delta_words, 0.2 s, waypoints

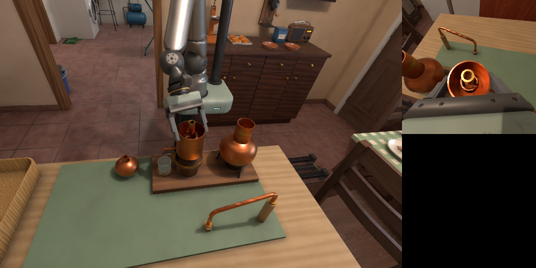R 13 413 466, 35 73 -59, -87 1 -50, 89. Camera 1429, 7 66 75, 99 -11 0

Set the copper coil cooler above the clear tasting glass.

R down 1 tipaway 0 close 12
